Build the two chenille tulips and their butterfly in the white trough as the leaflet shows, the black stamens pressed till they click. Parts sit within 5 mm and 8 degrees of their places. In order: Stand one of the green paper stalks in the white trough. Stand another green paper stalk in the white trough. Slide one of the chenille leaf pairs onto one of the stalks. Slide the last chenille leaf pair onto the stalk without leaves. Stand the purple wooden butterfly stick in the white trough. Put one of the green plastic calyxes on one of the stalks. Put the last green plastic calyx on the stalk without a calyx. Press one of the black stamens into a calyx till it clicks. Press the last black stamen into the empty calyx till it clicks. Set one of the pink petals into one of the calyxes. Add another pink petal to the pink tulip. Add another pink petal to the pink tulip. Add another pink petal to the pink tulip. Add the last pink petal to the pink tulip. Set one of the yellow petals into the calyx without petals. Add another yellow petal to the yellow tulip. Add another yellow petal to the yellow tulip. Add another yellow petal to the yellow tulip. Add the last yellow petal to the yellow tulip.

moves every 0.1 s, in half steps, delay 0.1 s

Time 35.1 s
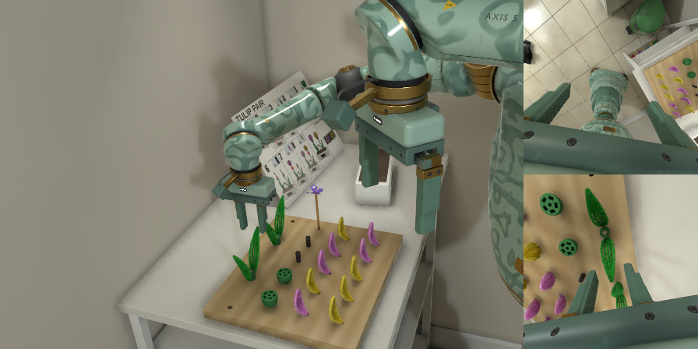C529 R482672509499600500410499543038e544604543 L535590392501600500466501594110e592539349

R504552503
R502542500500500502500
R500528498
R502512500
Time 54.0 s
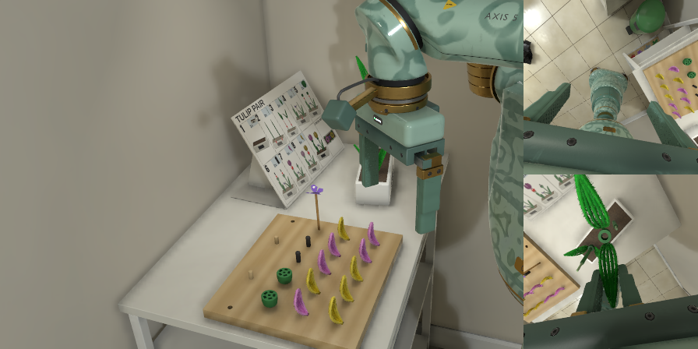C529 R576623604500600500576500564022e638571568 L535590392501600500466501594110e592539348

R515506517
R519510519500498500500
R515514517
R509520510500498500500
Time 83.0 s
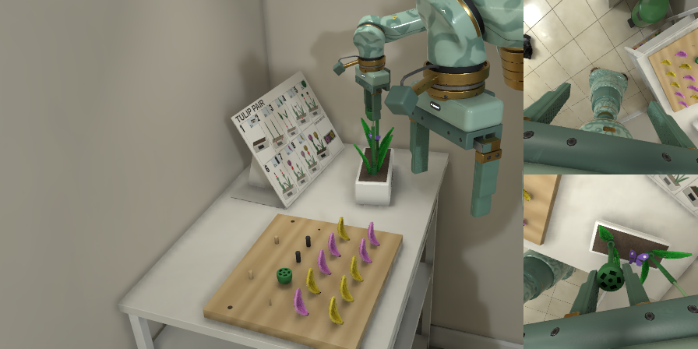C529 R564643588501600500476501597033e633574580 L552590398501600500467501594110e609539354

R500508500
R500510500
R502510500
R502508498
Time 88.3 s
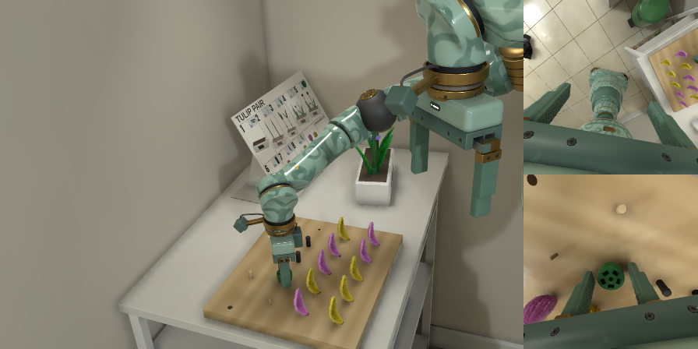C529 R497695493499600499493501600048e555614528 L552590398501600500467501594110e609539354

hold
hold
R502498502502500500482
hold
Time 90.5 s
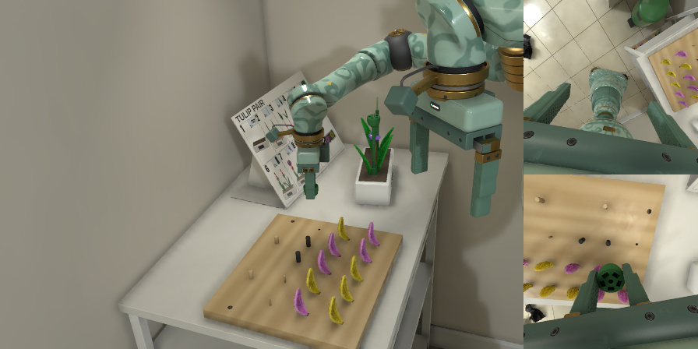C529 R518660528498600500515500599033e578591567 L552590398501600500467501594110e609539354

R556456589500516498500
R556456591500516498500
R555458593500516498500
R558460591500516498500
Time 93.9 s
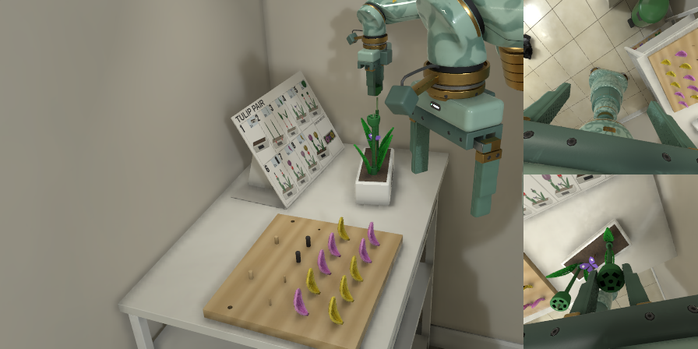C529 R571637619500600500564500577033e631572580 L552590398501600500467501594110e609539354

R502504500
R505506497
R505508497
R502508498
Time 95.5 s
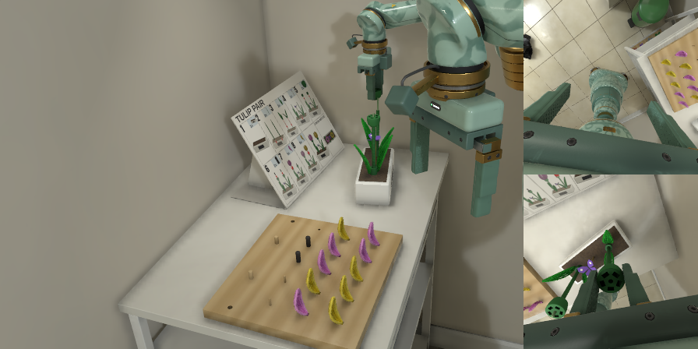C529 R571641619500600500564500577033e630573581 L552590398501600500467501594110e609539354

R500508500
R502510500
R502514500
R500500502
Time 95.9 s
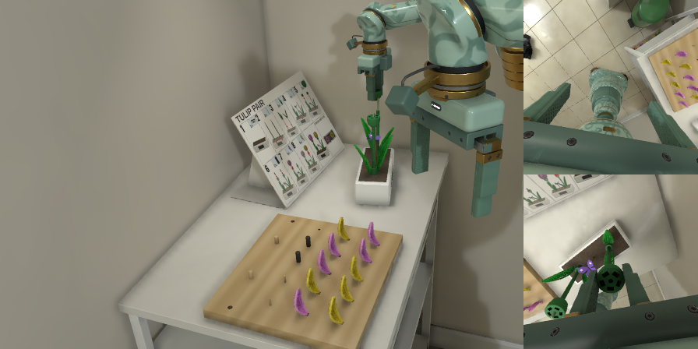C529 R572641619500600500564500577034e630574581 L552590398501600500467501594110e609539354

hold
hold
hold
hold
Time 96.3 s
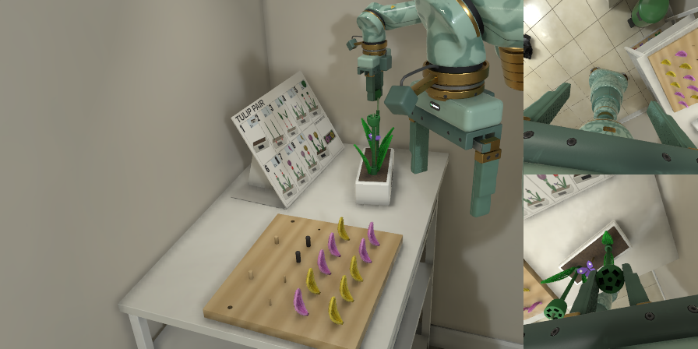C529 R571642620500600500564500577033e630573581 L552590398501600499467501594110e609539354

hold
R500482498
R501468496
R506474491509496510500
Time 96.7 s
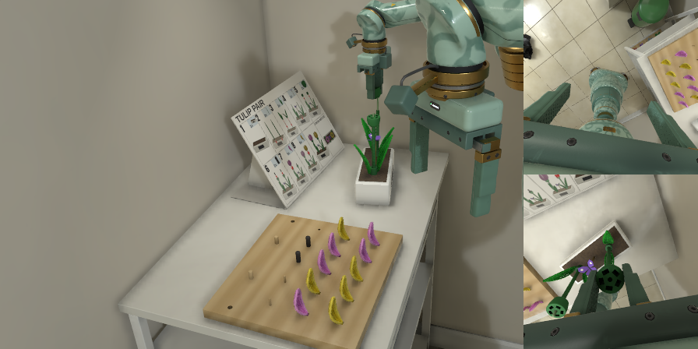C529 R571639620500600501564500577033e630573581 L552590398501600499467501594110e609539354

R509486485517492519500
R512494480518490525500
R510500477518490527500
R506500479516492523500
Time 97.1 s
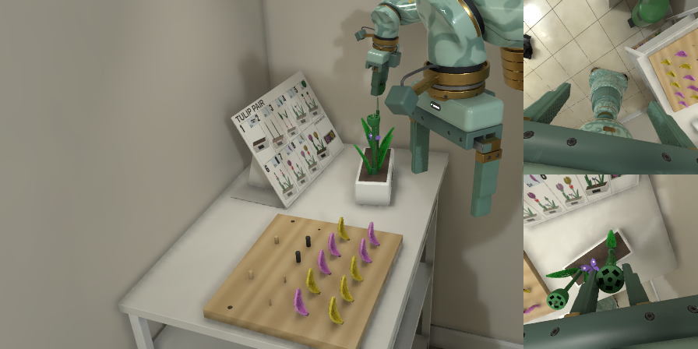C529 R573636616485598512559499581033e642572578 L552590398501600500467501594110e609539354

R503500484511494518500e551526484
R504500490506496511500
R503500494503498507500
hold
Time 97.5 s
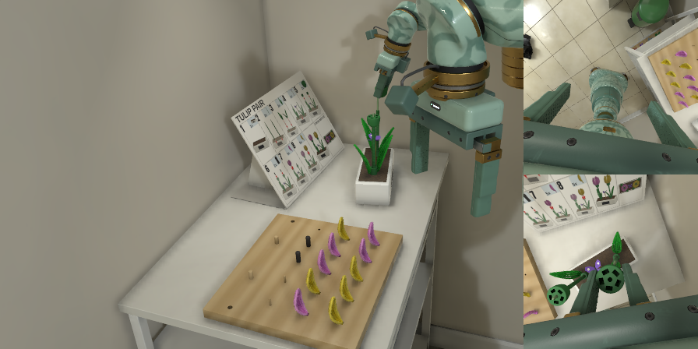C529 R574636612473594518556500583033e654577575 L552590398501600499467501594110e609539354

hold
hold
hold
R502500500502500500500
hold
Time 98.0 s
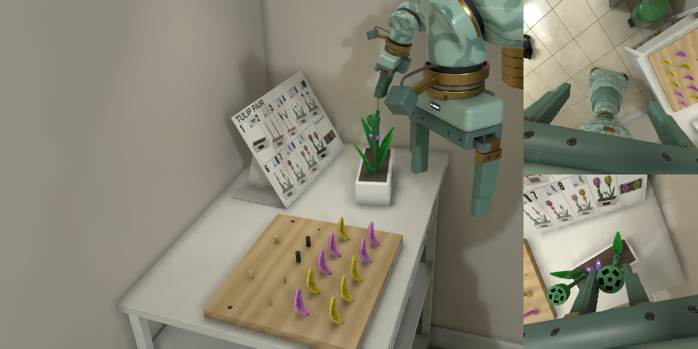C529 R574637612472594519556500583033e655577575 L552590398501600499467501594110e609539354

R500498500
hold
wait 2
R500500502
R497500504
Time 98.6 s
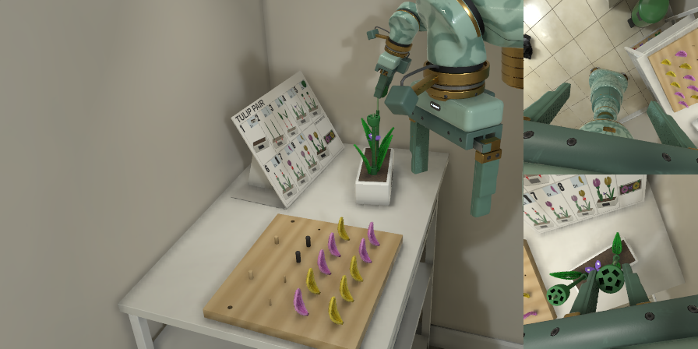C529 R574636612472594519556500583033e655577575 L552590398501600499467501594110e609539354

R497500506498500500500
R497498508
R496498510
R495498507
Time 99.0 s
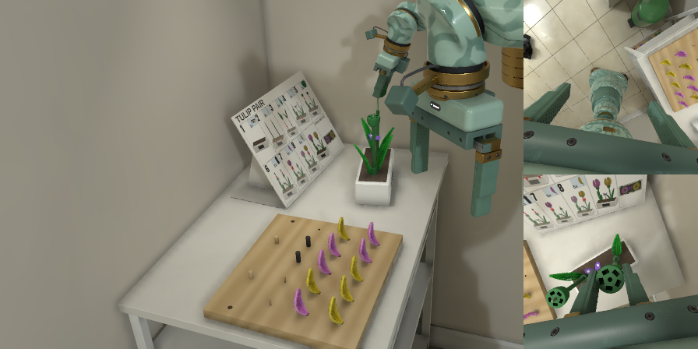C529 R573637614472594518556500583033e654577575 L552590398501600500467501594110e609539354

R495500507
R497500508498500500500
R497500506
R499504504
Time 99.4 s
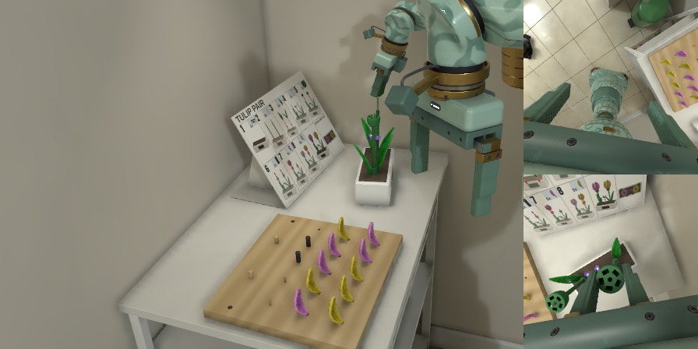C529 R572637615472594518556501583033e652577576 L552590398501600500467501594110e609539354

R500508500
R500508498
R500506498
R502506498
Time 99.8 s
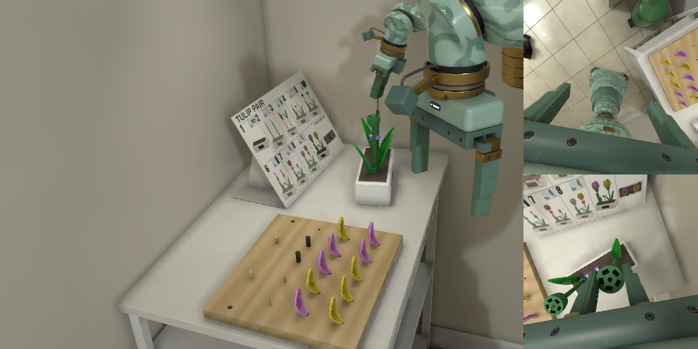C529 R571638616472594518556501583033e651578576 L552590398501600500467501594110e609539354

R502508500
R502510500
R500510500
R500508500
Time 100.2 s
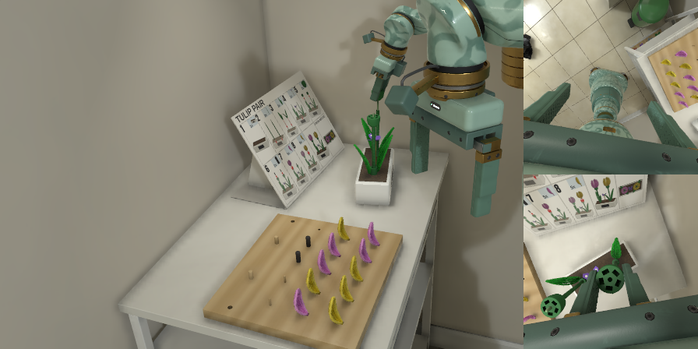C529 R572640616472594517556501583033e651579576 L552590398501600500467501594110e609539354

R500508500
R500508500
R500510500
R500510500
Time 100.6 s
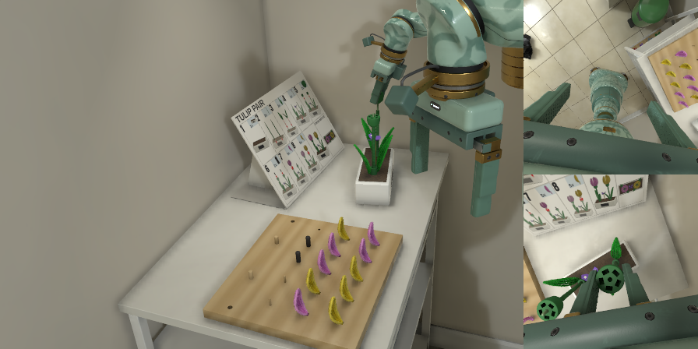C529 R571642616472594517556501583033e651579576 L552590398501600500467501594110e609539354

R498508500
R500508500
R500508500
R500508500
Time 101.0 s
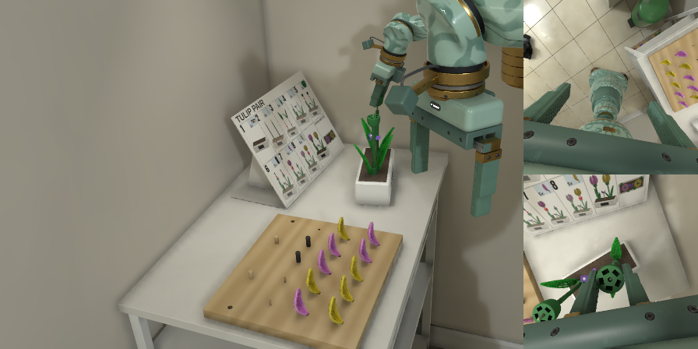C529 R571644616472594517556501583033e651580577 L552590398501600500467501594110e609539354

R500510500
R500510500
R500508500e500508500
R500508500e500510500
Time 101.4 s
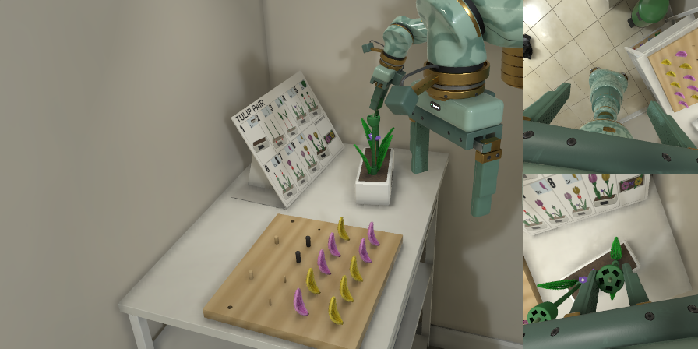C529 R571647616472594517556501583033e650581577 L552590398501600500467501594110e609539354

R500506500e500506500
Re500502500
hold
hold
R500502500500498498515
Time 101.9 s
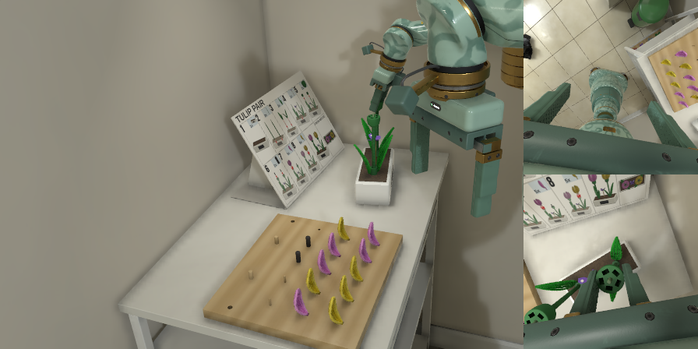C529 R571648616472594517556501583033e650583577 L552590398501600500467501594110e609539354

hold
R500500500500500500500
hold
R502498500
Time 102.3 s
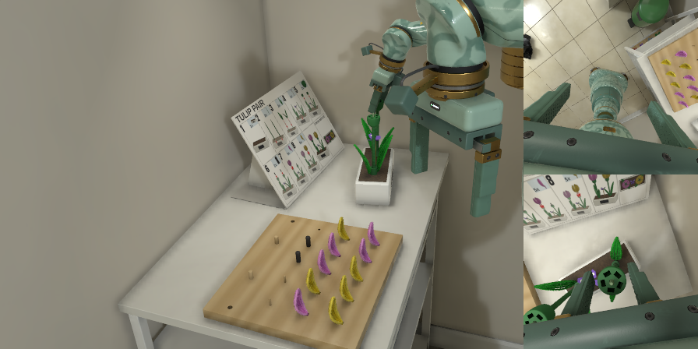C529 R571648616472595517555501583048e650582577 L552590398501600499467501594110e609539354

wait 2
R500500500
hold
R500488500
R500466498
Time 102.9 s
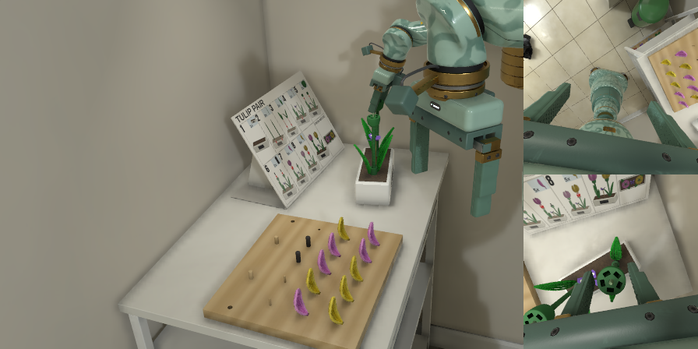C529 R571648616472595517555501583048e650582577 L552590398501600499467501594110e609539354

R494446489500498500500
R483430471498496498500
R468438448497492495500e483470503
R452464425497486493500e472484508
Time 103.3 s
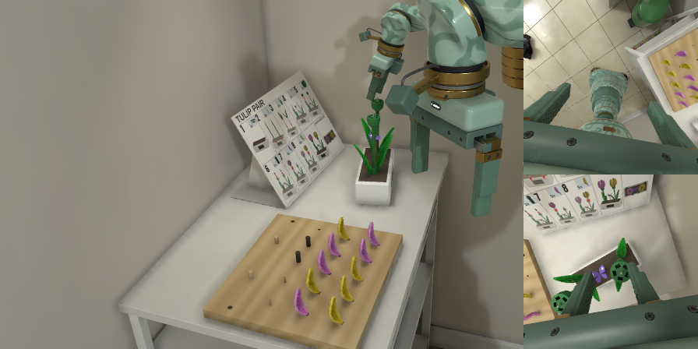C529 R568635612473595517554500584048e650577577 L552590398501600499467501594110e609539354

R444490411495484493500
R440506409495484493500
R442518409495482493480
R444524409497482493500
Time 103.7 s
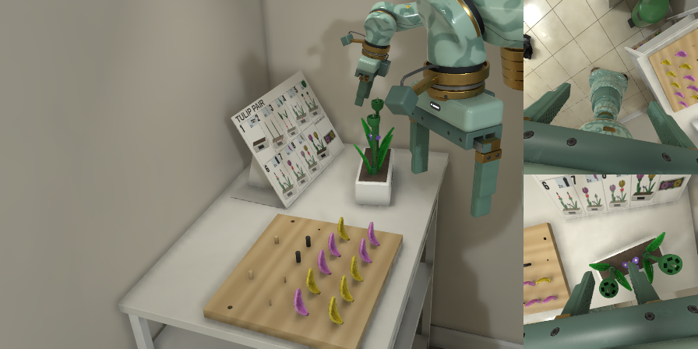C529 R556634593477597511543500590043e641574579 L552590398501600499467501594110e609539354

R444528409497484493500e429516512
R444532411497484493500
R446536414497484493500
R448540414497484491500
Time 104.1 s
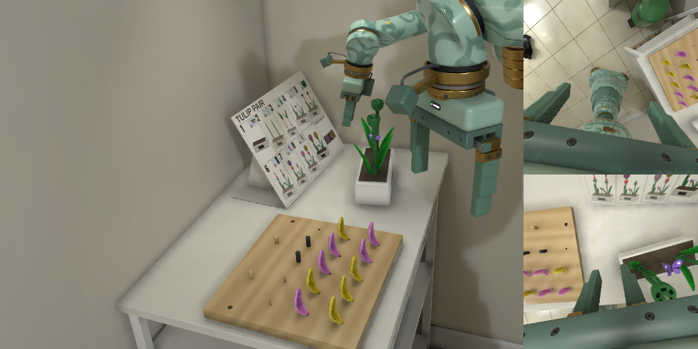C529 R544641573481598506531500595028e627576581 L552590398501600499467501594110e609538354

R446540414497484493500
R447542416497486493500
R449544416499486494500
R451546417499484494500
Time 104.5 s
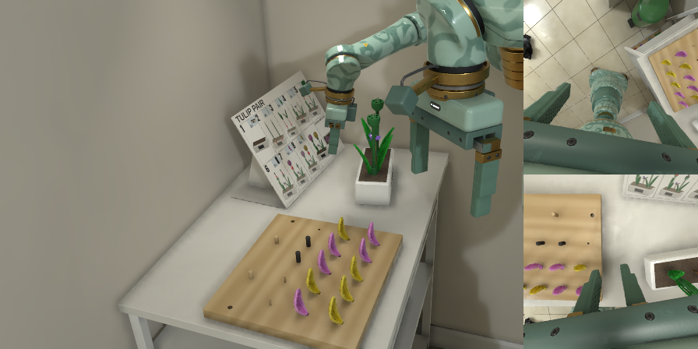C529 R532651554487599502520500598028e607580580 L552590398501600499467501594110e609539354

R449548418499484494500
R449550418499486494500
R452552421499486494500
R452554423499486494500
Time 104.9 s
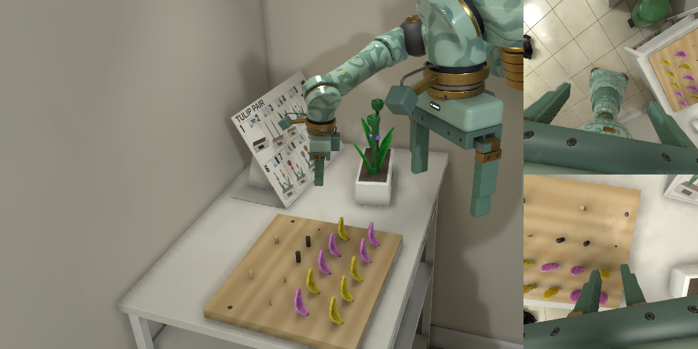C529 R521662536493600501509500600028e587587573 L552590398501600499467501594110e609539354

R454556425499486494500
R454558425501486494500
R457560430501488496500
R462562439501488496500e448534434
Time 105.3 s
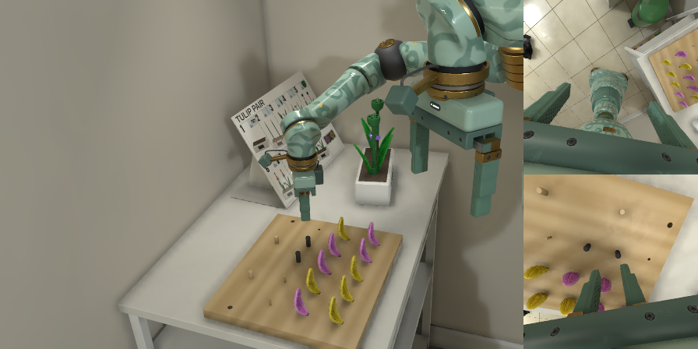C529 R511675520498600500498500600028e570596560 L552590398501600499467501594110e609539354

R473556457500492498500e459526444
R482542475500496500500e478520464
R492526488
R498510498500498502500
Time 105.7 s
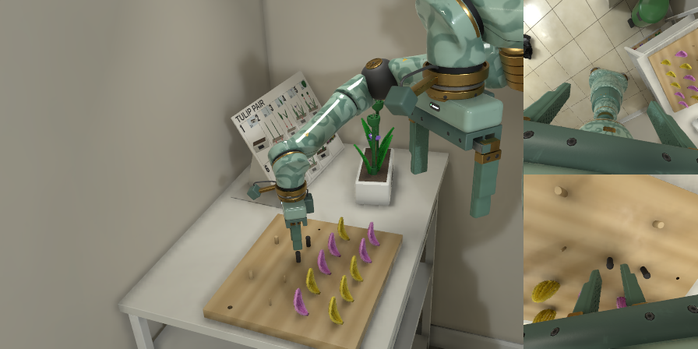C529 R505686511501600500493500600028e561603547 L552590398501600500467501594110e609539354

hold
hold
R502498502
R502500502
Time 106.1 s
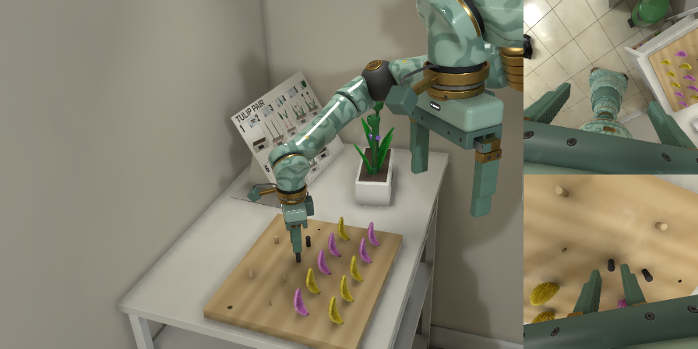C529 R505687511500600500492500600028e561603547 L552590398501600500467501594110e609539354

R502512500
R504526501500502502500
R504534501
R504536501498500502500
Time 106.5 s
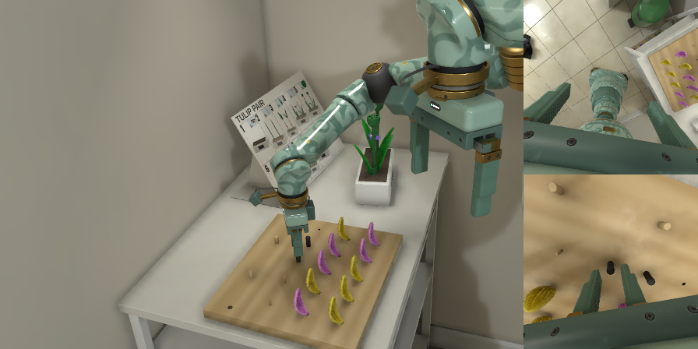C529 R506691511499600500494500600028e561605546 L552590398501600500467501594110e609539354

R502528500498500502500
R500516500
R500506500
hold
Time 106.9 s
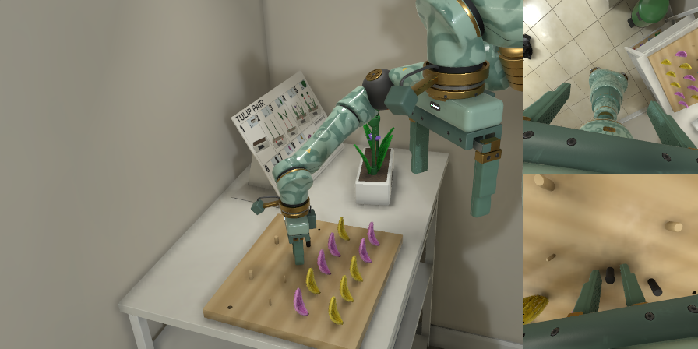C529 R506696511499600499494501600028e561608545 L552590398501600500467501594110e609539354

R502500500
R502500500500500500472
hold
hold
R500498500
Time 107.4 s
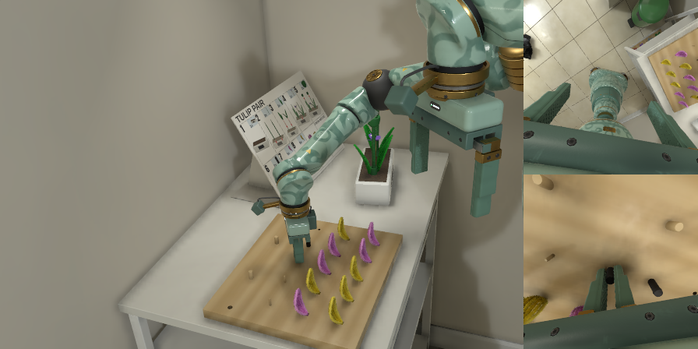C529 R506696511499600499494501600011e561608545 L552590398501600500467501594110e609539354

hold
hold
R500478500
R502456502
R513434516
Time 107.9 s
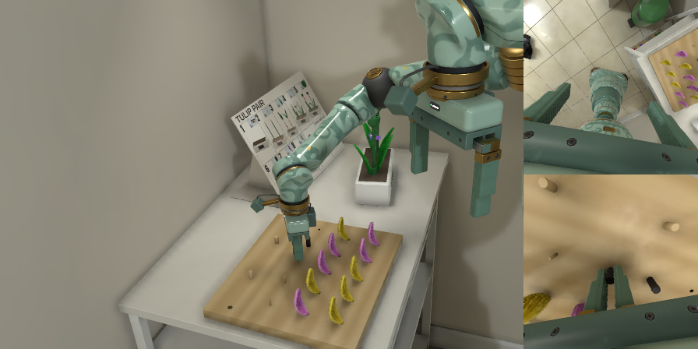C529 R506693512499600499494501600011e561607546 L552590398501600500467501594110e609539354

R527420533500498500500
R536420549500496500500
R545426558500496498500
R550432563500496498500
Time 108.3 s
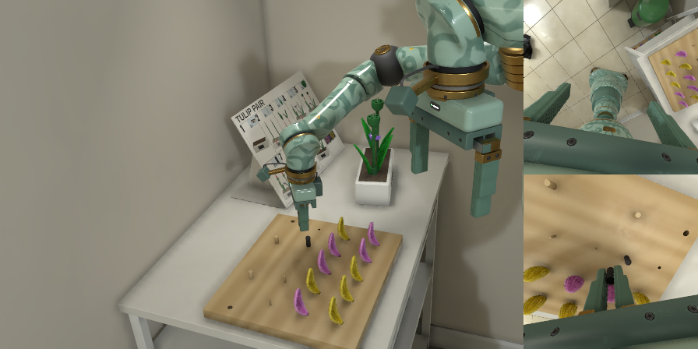C529 R512677520498600499492501600011e567598556 L552590398501600500467501594110e609539354

R550436567500496498500
R551438569500494498500
R555442570
R555444570501496496500
